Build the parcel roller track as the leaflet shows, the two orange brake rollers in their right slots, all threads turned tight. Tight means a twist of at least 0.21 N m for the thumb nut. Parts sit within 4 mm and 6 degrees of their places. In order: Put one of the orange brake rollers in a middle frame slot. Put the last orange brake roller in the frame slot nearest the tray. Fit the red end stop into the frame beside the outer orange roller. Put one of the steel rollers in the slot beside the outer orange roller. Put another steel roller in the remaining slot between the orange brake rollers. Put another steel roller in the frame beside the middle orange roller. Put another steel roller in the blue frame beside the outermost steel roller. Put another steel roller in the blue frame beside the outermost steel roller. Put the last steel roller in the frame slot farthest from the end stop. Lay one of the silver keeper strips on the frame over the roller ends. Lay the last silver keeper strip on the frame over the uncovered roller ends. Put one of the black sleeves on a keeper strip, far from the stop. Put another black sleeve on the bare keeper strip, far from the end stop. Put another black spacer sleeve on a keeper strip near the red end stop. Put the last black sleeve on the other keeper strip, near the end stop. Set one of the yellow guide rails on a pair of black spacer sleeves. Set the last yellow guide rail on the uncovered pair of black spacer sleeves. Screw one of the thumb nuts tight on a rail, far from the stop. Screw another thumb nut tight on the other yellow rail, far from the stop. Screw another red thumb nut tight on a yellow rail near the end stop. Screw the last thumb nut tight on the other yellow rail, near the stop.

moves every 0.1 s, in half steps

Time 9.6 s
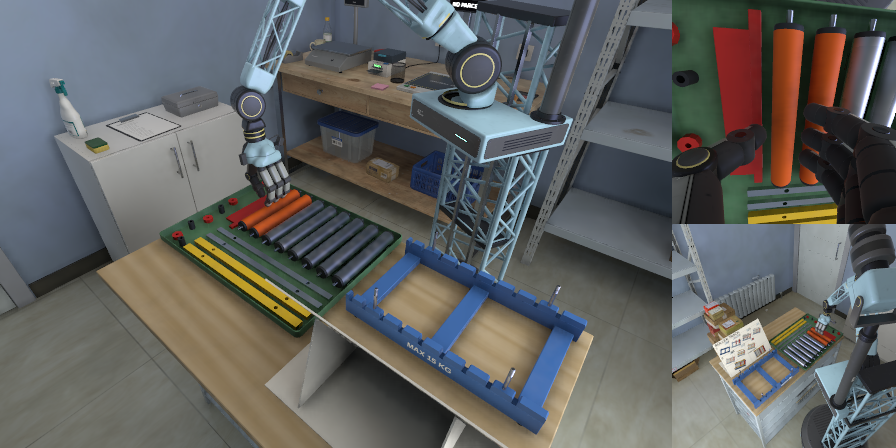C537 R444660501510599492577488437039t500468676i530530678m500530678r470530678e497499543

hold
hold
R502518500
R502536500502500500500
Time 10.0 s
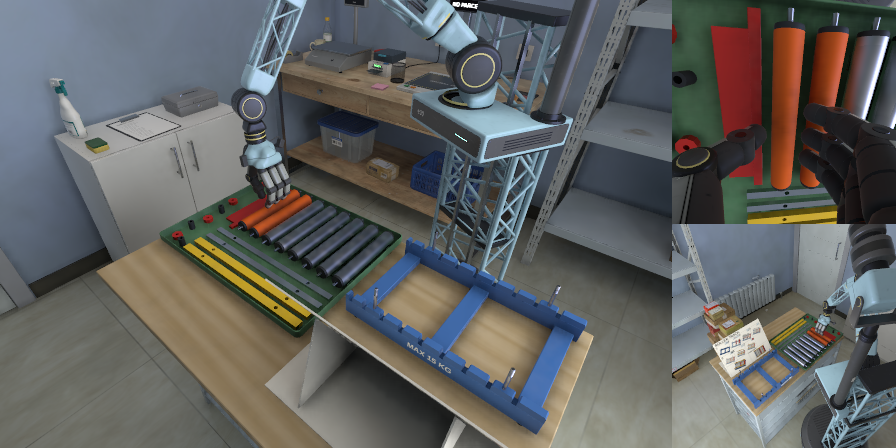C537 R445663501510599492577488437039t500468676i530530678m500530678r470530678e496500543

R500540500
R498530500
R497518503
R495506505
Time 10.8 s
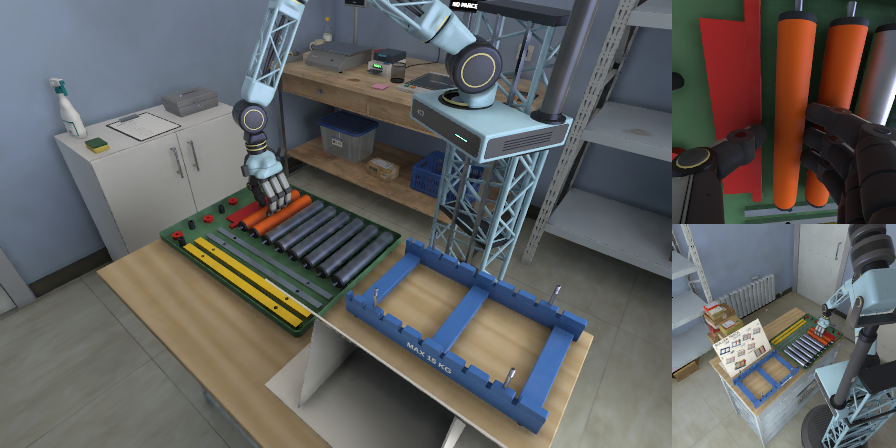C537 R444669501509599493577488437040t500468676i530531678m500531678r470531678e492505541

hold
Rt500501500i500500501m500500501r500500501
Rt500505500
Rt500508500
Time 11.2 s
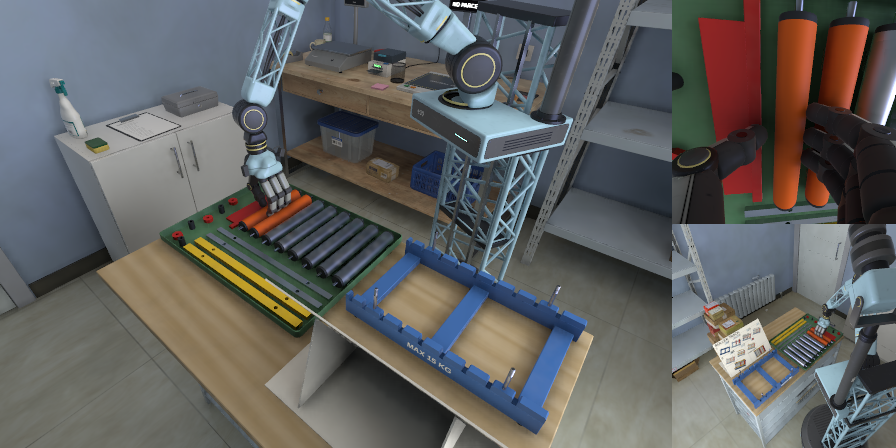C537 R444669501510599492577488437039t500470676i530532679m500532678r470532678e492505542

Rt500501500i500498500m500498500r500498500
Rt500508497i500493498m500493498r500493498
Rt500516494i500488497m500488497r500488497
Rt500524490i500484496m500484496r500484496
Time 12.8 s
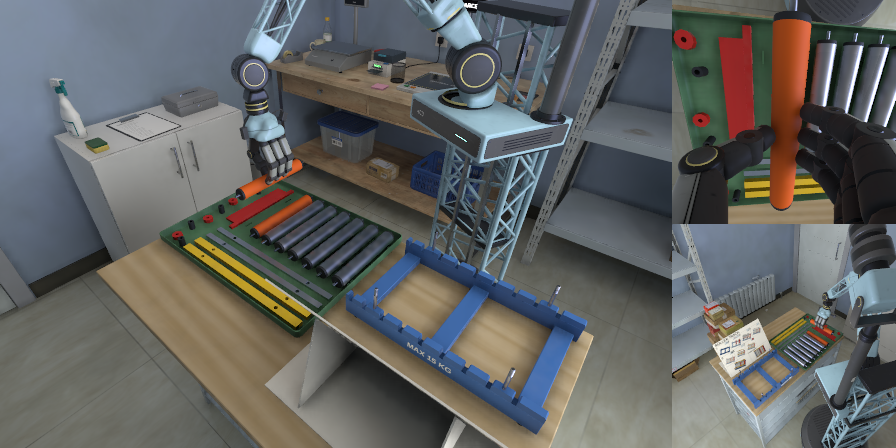C537 R451638496509599493577489437024t500478674i530525678m500525678r470525678e510485542

R589466417
R595486410504502499500
R596496413
R596498413502500500500
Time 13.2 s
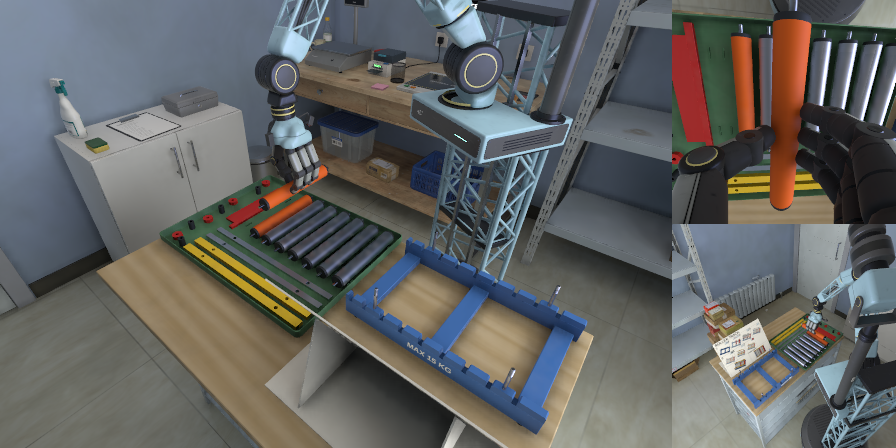C537 R471635477508600496576491436024t500478674i530525678m500525678r470525678e520477530

R599498411502500500500
R597496411502500500500
R596498413502500500500
R596498413504500499500
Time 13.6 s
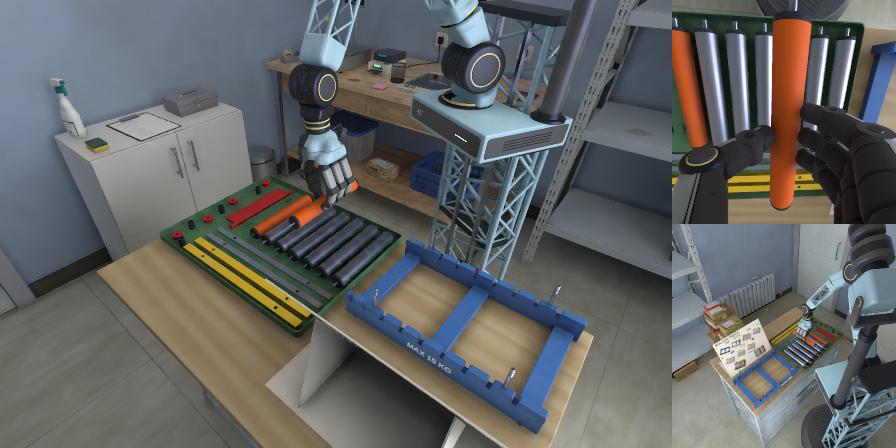C537 R490635460507600497576493436024t500478674i530525678m500525678r470525678e528473517

R596496413
R597496411502500500500
R596498413502500500500e544498433
R596498413502500500500
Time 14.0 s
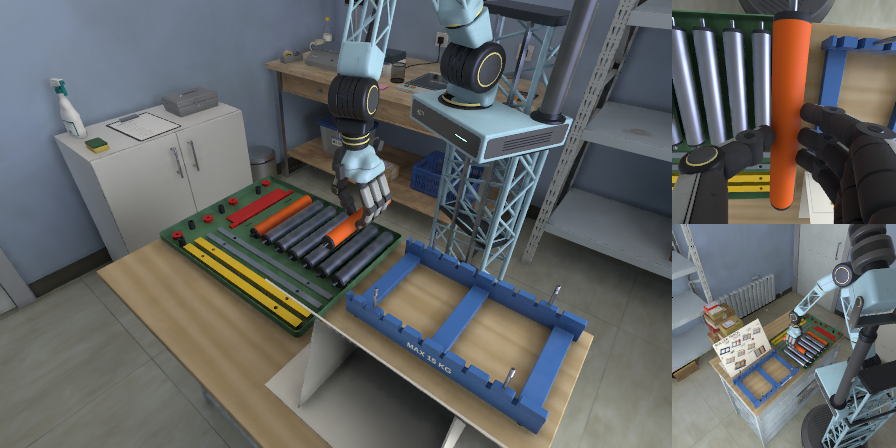C537 R513635439506600500576496435024t500478674i530525678m500525678r470525678e536472502

R597496411502500500500
R596496413502500500500
R596498413502500500500
R596498413502500500500
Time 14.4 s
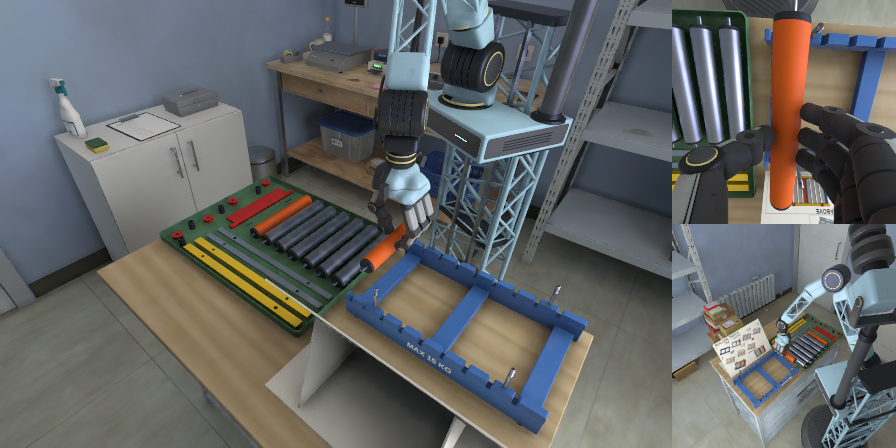C537 R535635419505600503576498435024t500478674i530525678m500525678r470525678e545474488

R596496413502500500500
R596498413502500500500
R593510416
R583524424500500500500
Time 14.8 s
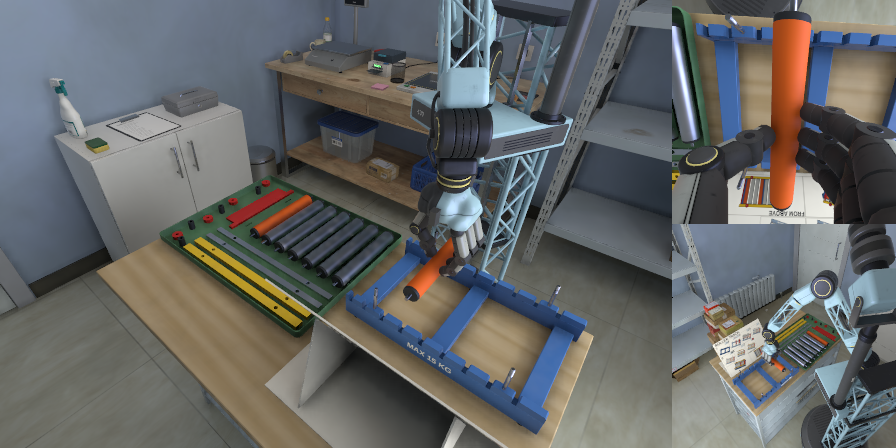C537 R555637401505600505576500435024t500478674i530525678m500525678r470525678e554478474

R558546449500500500500
R532564471500500500500
R511562488
R500546498
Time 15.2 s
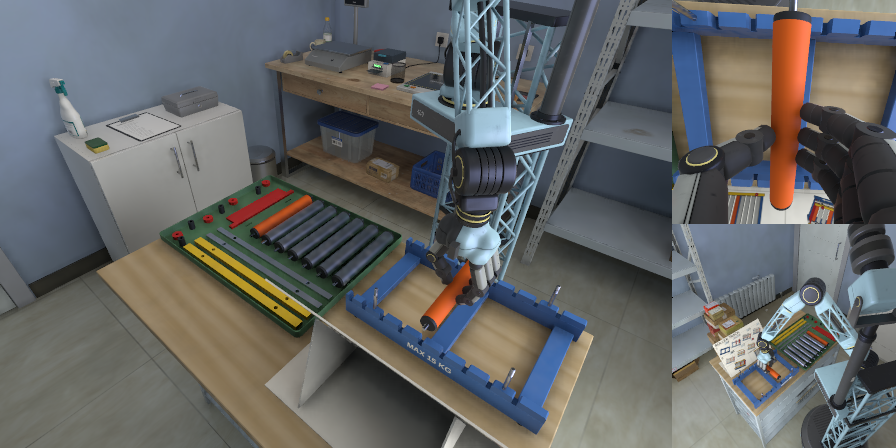C537 R562650395504600506576500435024t500478674i530525678m500525678r470525678e556487461

R500522502
hold
hold
R500496502
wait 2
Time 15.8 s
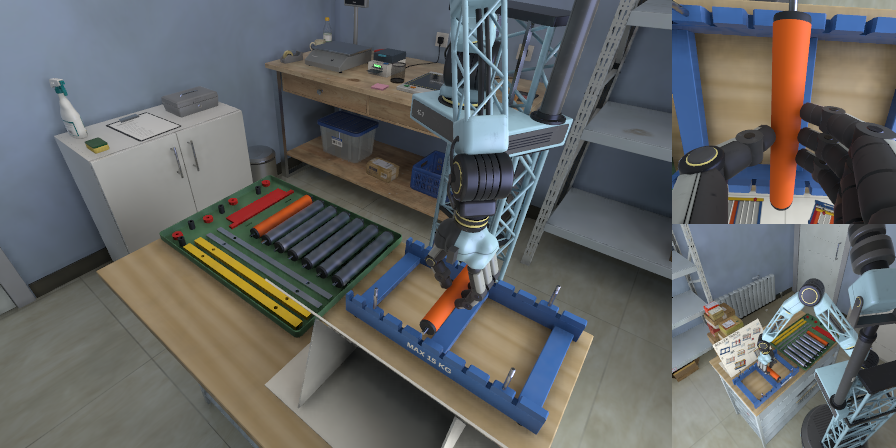C537 R562652395504600505576500435024t500478674i530525678m500525678r470525678e555489460

R499498504
R500502506
R501510504
R500516502
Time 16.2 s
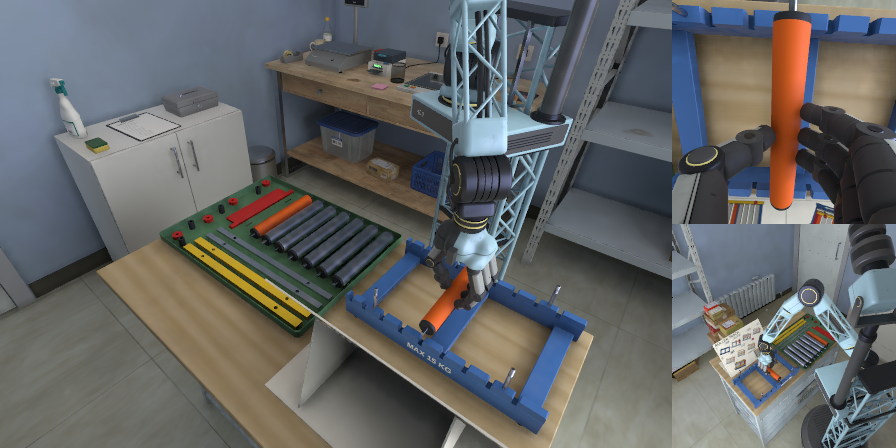C537 R562654396504600505576500435024t500478674i530525678m500525678r470525678e555489459

R498518500
R498516500
R500518502497500503500
R501518502494500507500
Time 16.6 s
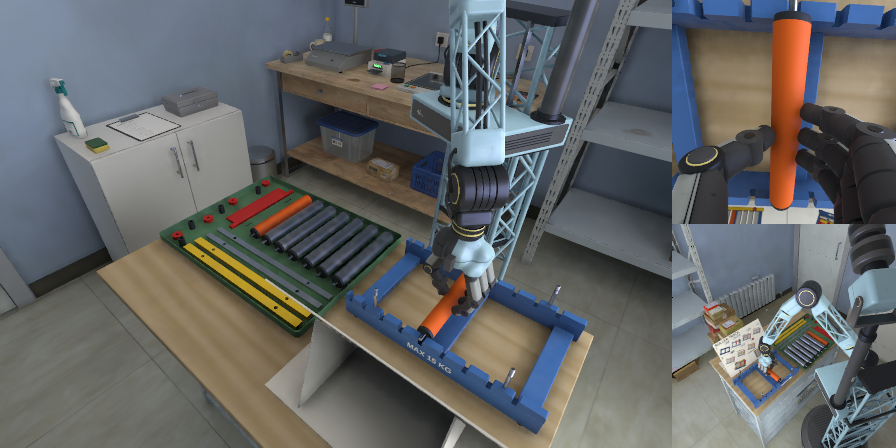C537 R561658396504600504576500435024t500478674i530525678m500525678r470525678e556492456

R505518503492500506500
R503518503
R501510502498500501500
hold
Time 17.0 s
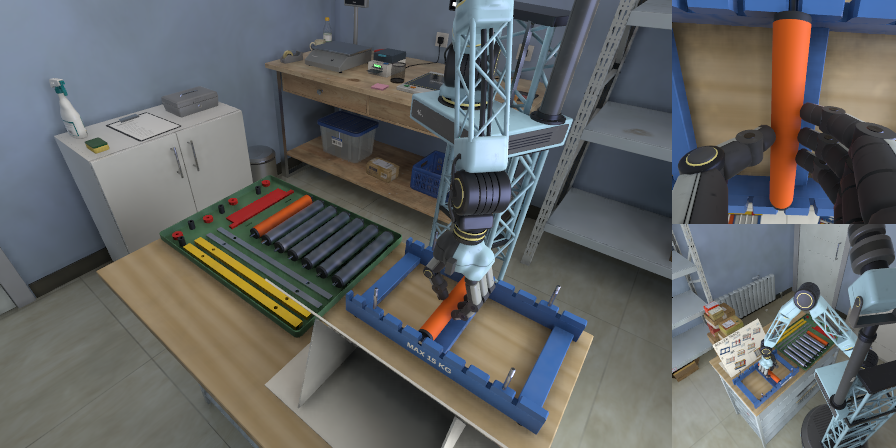C537 R562662396501600501576500435024t500478674i530525678m500525678r470525678e559493454

hold
R500496502
hold
hold
R500500502t500512496i500493498m500493498r500493498
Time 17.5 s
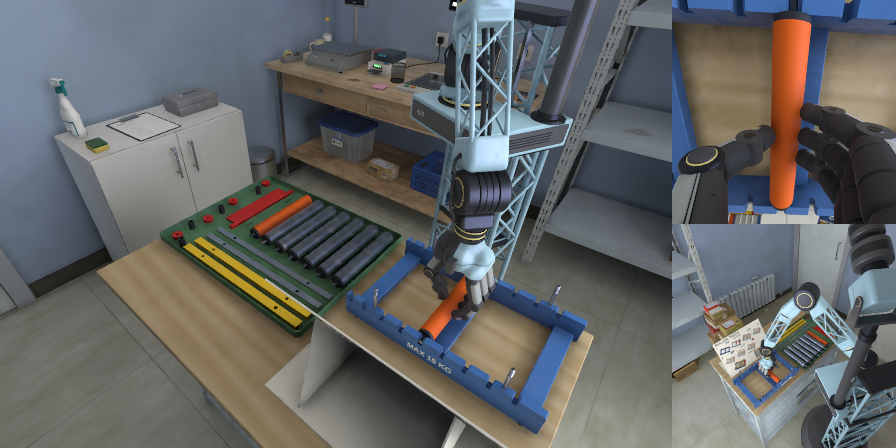C537 R562662396500600501576500435024t500478674i530525678m500525678r470525678e559493454

Rt500501500i500499500m500499500r500499500
Rt500499500i500501500m500501500r500501500
hold
Rt500500499i500501500m500501500r500501500
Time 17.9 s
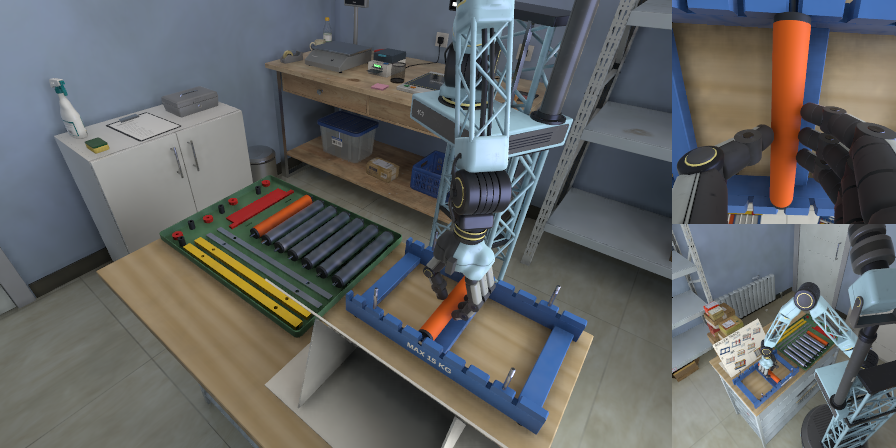C537 R562662396500600501576500435027t500476675i530527678m500527678r470527678e559493454

Rt500499500i500501500m500501500r500501500
Rt500499500i500501500m500501500r500501500
R500498500
Rt500498500i500502500m500502500r500502500
R500498500t500494501i500503500m500503500r500503500
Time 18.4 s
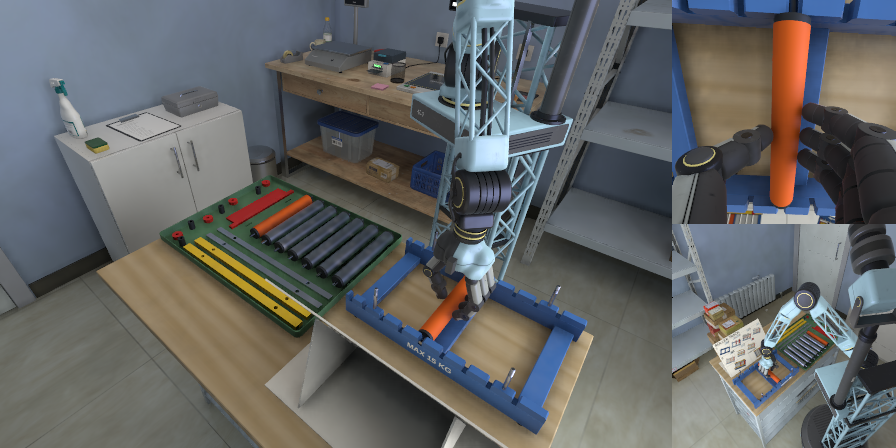C537 R562662396500600501576500435029t500475674i530528678m500528678r470528678e559493454

R500486500t500493501m500502500r500502500
R500466500t500494501
R500442500t500496501
R500420502
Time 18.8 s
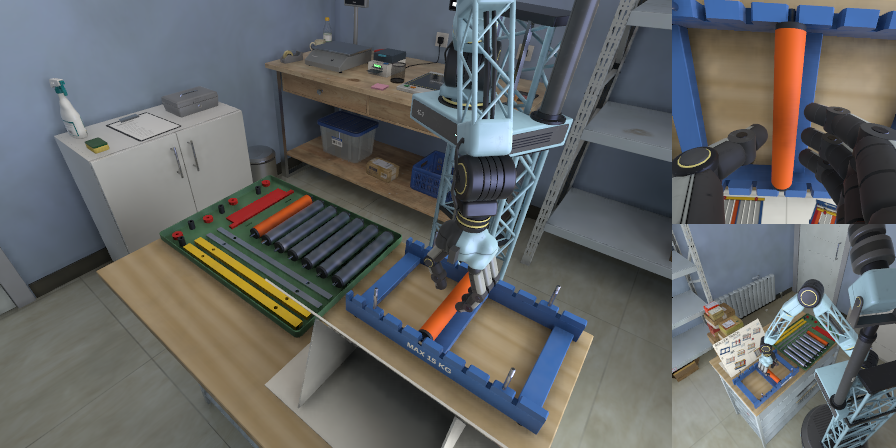C537 R562653396500600500576500435038t500469676i530531678m500530678r470530678e559488458

R487408511e509442562
R465406532498500500500t500499500e497440578
R441428555499500498500e477450583
R417464574499500496500
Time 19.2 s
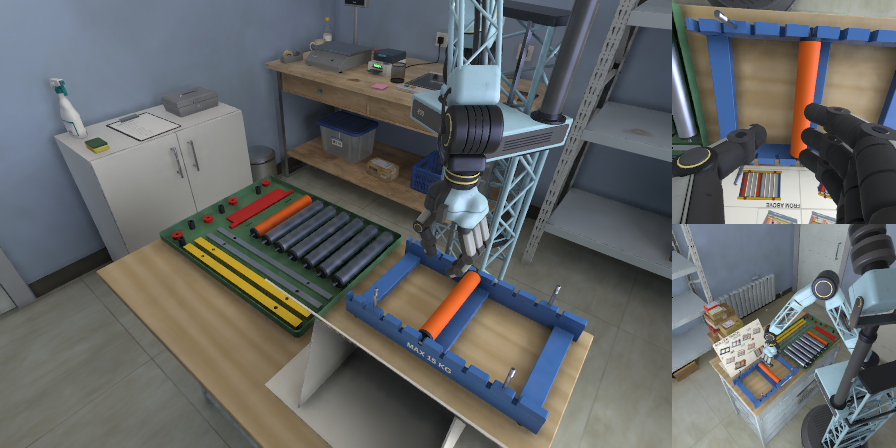C537 R553635405501600499576499435039t500468676i530531678m500530678r470530678e559476475

R407492584499500496500
R406500586497500495500e456484559
R409498584497500495500
R409500584e468488552
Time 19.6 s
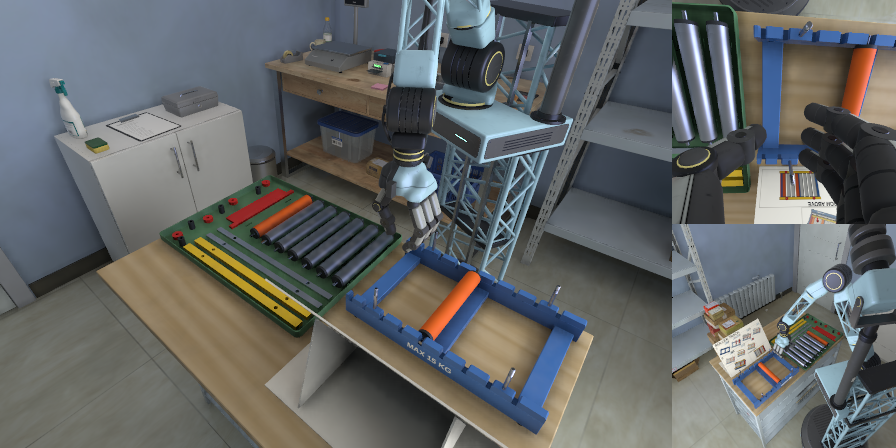C537 R533635423504600497576494435039t500468676i530531678m500530678r470530678e549472489

R407502584499500498500e484488539
R406500586497500495500e492488531
R403498589497498495500e491492527
R401500589497498497500e480498532
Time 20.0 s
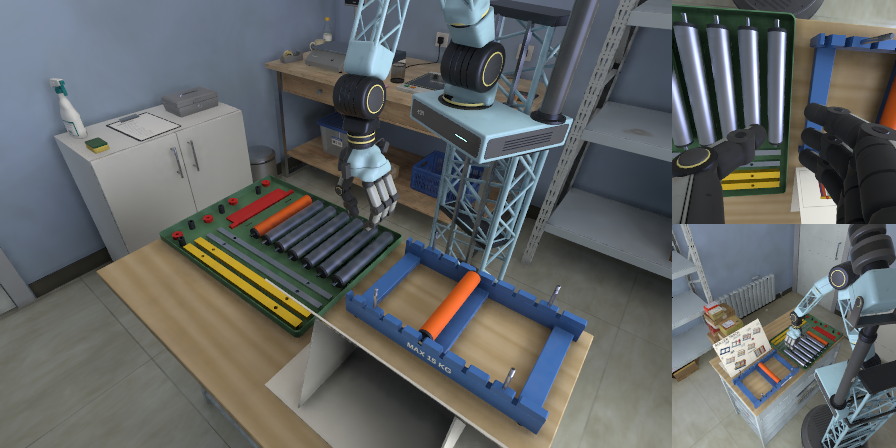C537 R512635441508600494576490436039t500468676i530531678m500530678r470530678e545470496

R407500584499500498500e465502541
R408500586499500498500e455504548
R406500588497500497500
R403500589497500497500
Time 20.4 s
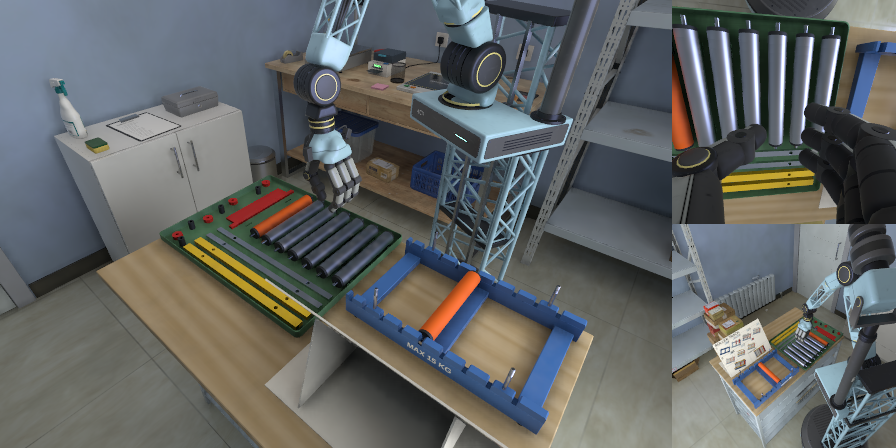C537 R491635460510599491576487436039t500468676i530531678m500530678r470530678e536471507

R401500589499500498500
R401500590499500498500
R399502590497500497500
R401506590497500497500e448528549
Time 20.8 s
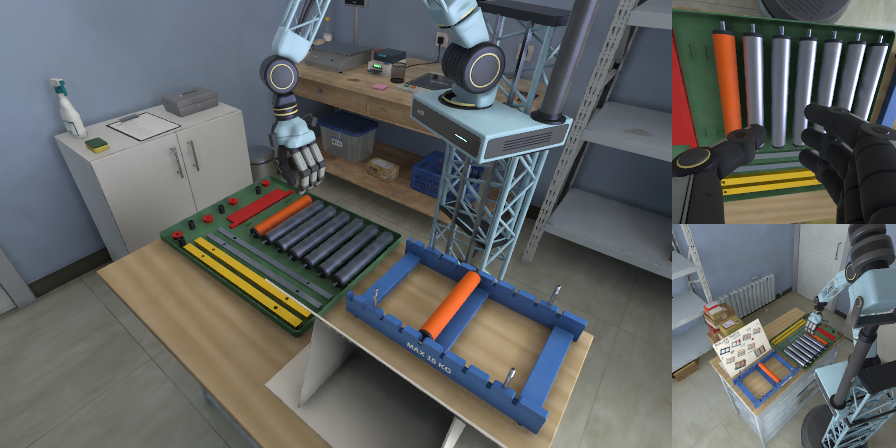C537 R469635480513599489576483437039t500468676i530531678m500530678r470530678e524475520

R406514588497500497500e446532542
R428538566499500498500e441542530
R452570544e436554517
R476588521500500500500e439556503
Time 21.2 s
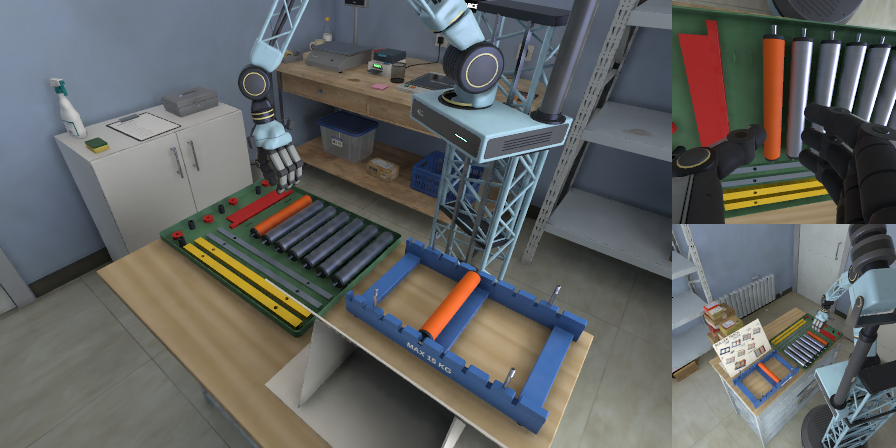C537 R456643492515598488576480437039t500468676i530531678m500530678r470530678e511484528

R492586506e448552493
R500574500
R502558499
R502534499
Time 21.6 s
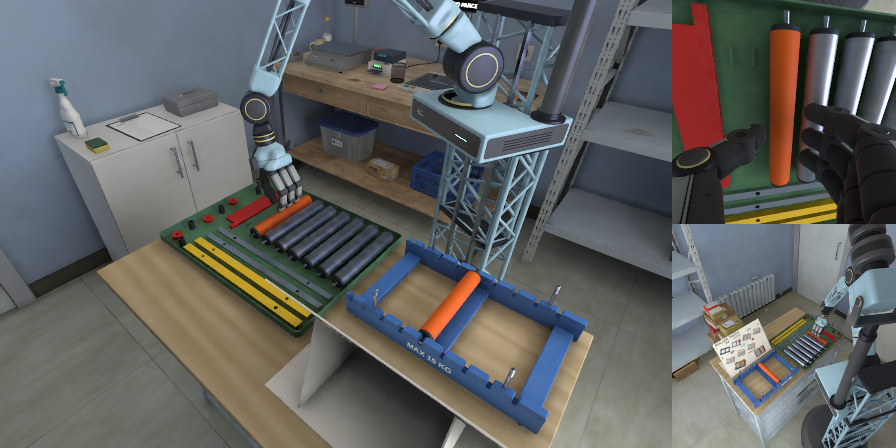C537 R455661493515598488575480437039t500468676i530531678m500530678r470530678e501494527

hold
hold
hold
R498514500
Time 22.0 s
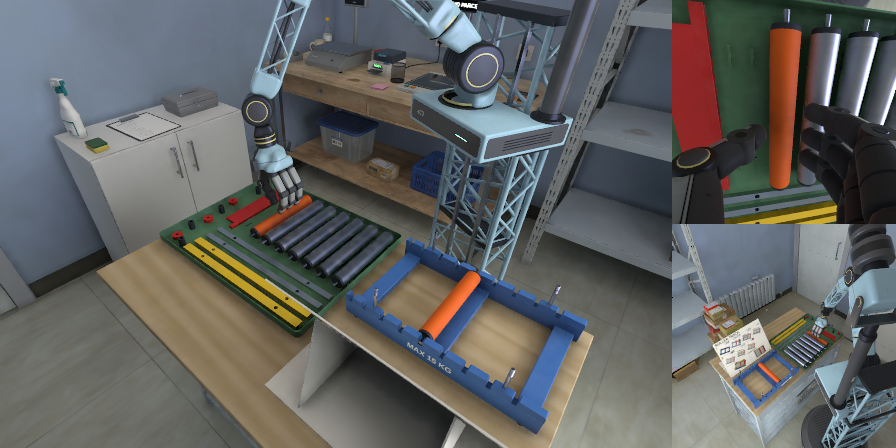C537 R455661493515598488576481437039t500468676i530531678m500530678r470530678e501495526

R498530501500498500500
R498536501
R500532500
R500528500
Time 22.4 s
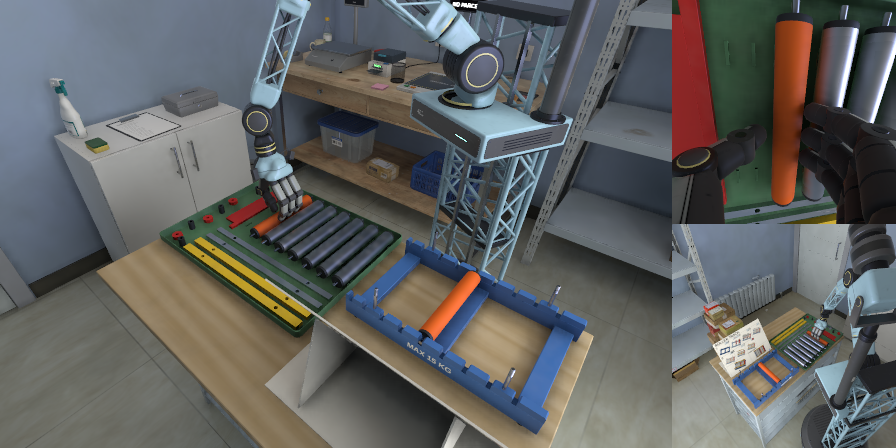C537 R455669493515598488576481438039t500468676i530531678m500530678r470530678e497500526

R502524500
R500514500
R500506502
Rt500503500
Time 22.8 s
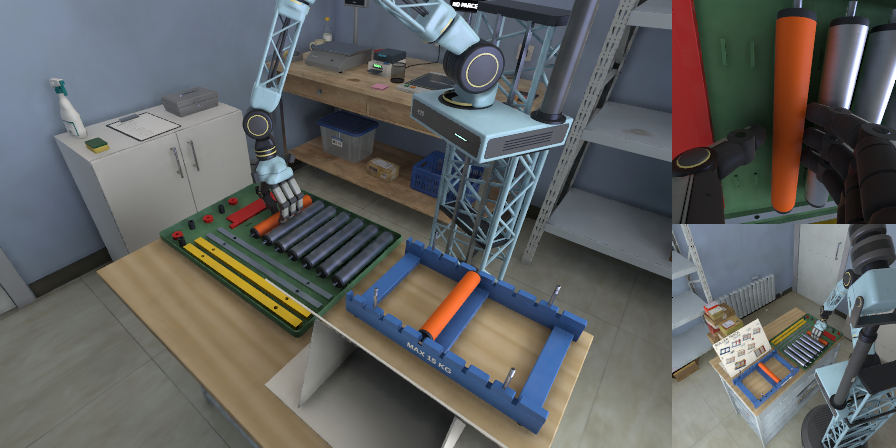C537 R455671493515598487576480438040t500468676i530531678m500531678r470531678e495502526

Rt500507500
hold
Rt500505498i500496499m500496499r500496499
Rt500512495i500491498m500491498r500491498
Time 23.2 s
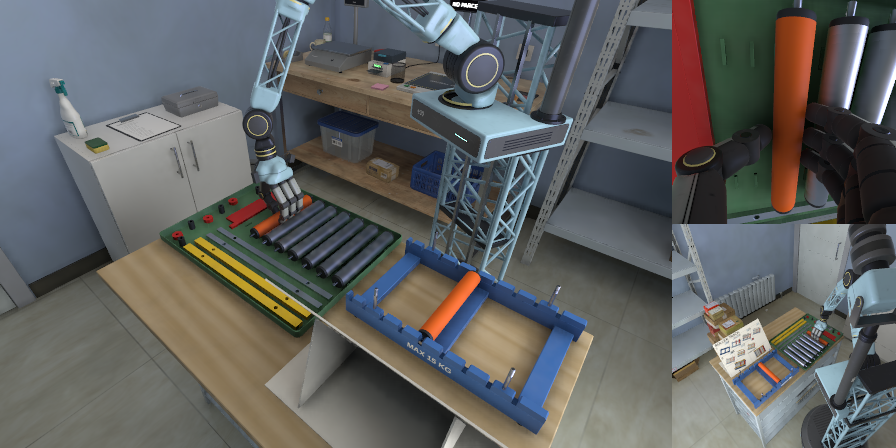C537 R455671493515598487576480438033t500475675i530531678m500531678r470531678e495502526

Rt500520491i500486496m500486496r500486496
Rt500521491i500485496m500485496r500485496
Rt500522491i500484496m500484496r500484496
Rt500521491
Rm500484496
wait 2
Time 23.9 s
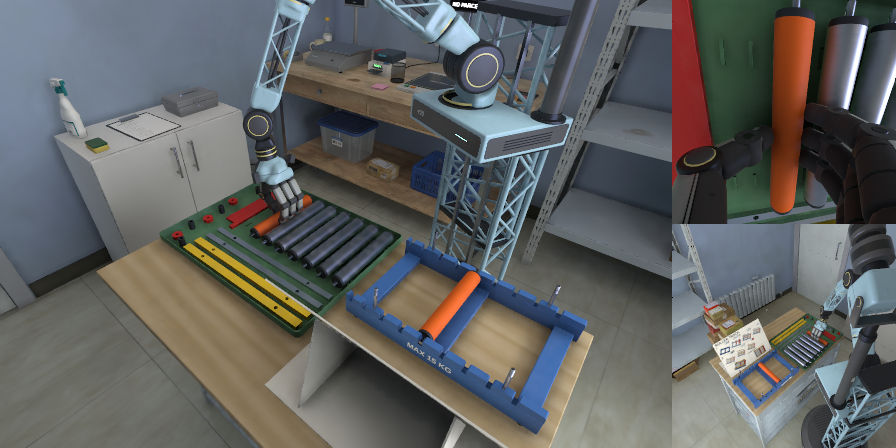C537 R455671492515598487576480438028t500477674i530529677m500529677r470529677e495502526

R497484503
R497462503
R500432500
R502408499e550440498
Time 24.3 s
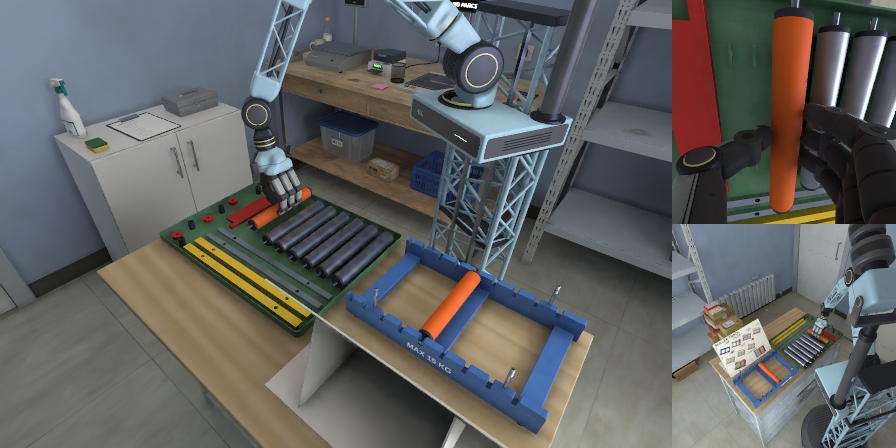C537 R455661493515598488576481438028t500476674i530528678m500528678r470528678e499497527

R503390497
R511382490502500500500
R535396470
R562420443504500501500
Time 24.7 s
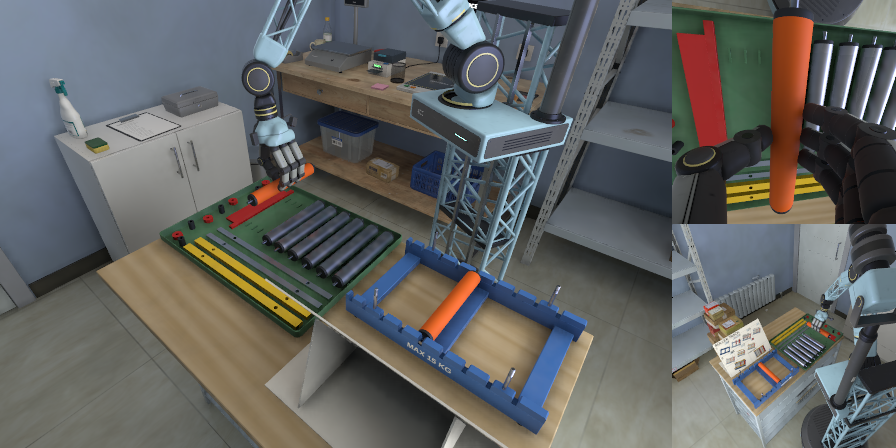C537 R460638489514598489576482438028t500476674i530528678m500527678r470527678e514481526

R579456423506500501500
R590484413506500501500
R594498412506500501500e551480437
R594496412505500503500
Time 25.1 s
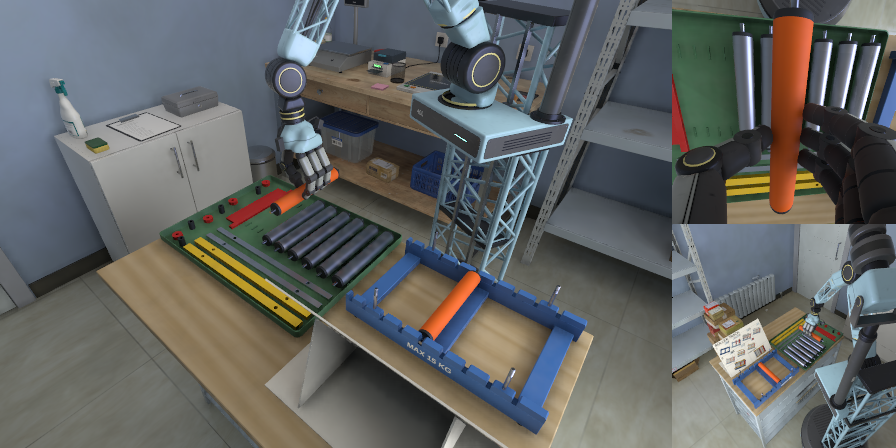C537 R479635470512599493576487437028t500476674i530528678m500527678r470527678e527474515

R594496412505502503500
R594496414506502501500
R594498414506500501500
R592496412505500503500
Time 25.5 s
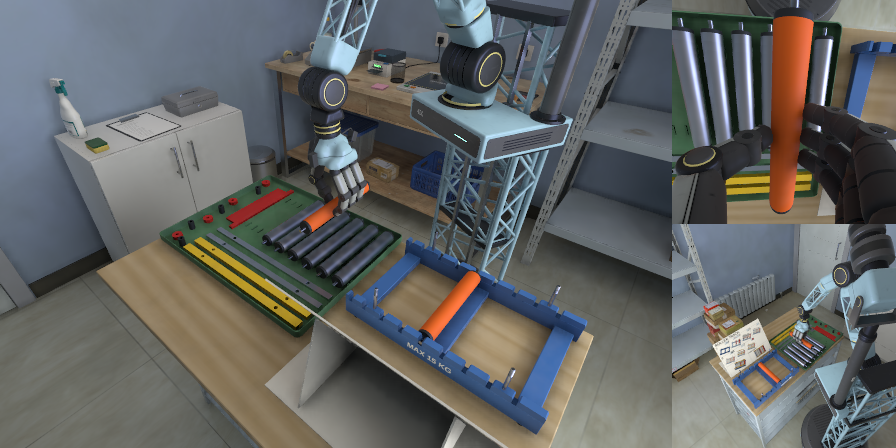C537 R500635451509600498576492436028t500476674i530528678m500527678r470527678e538471502

R593496416505500503500
R591498418506500501500e554500439
R591498418506500501500
R592500414505500503500
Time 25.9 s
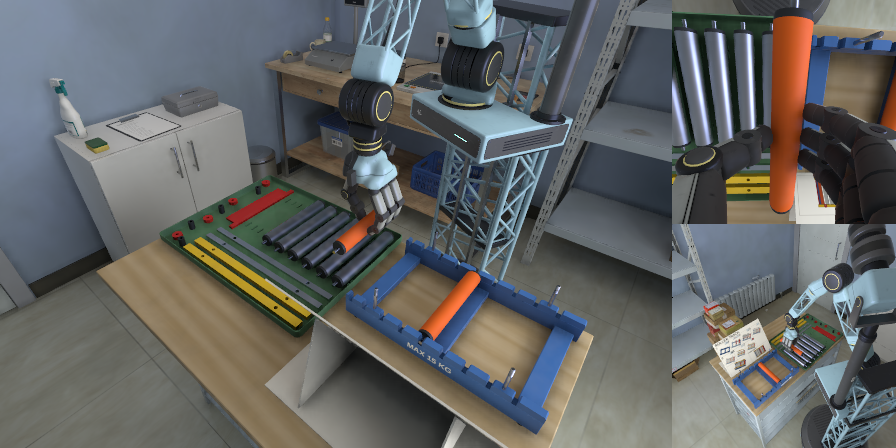C537 R520635433507600503576497435028t500476674i530528678m500527678r470527678e550471489

R587512419503500503500
R578528427503500503500
R554550450
R529566474
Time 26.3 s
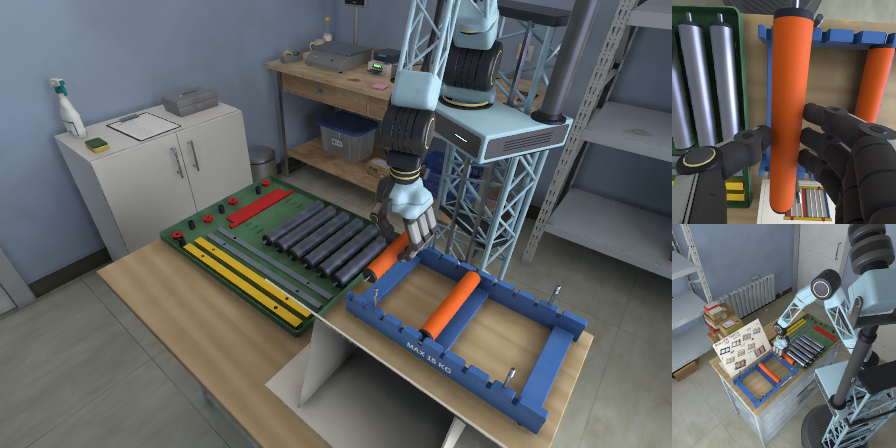C537 R534644420504600505576500435028t500476674i530528678m500528678r470527678e557476475

R508562494
R500546500
R500524500
R500506502500500500500
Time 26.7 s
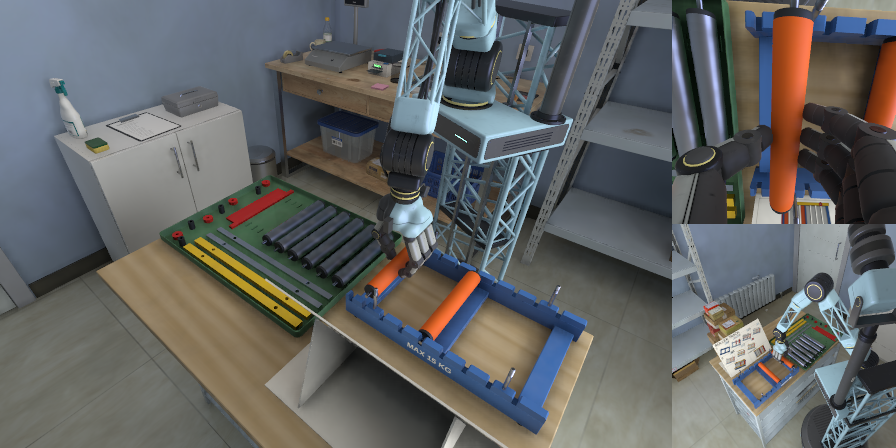C537 R535653419505600505576500435028t500476674i530528678m500527678r470527678e554482468

hold
hold
R498502501
R498506501
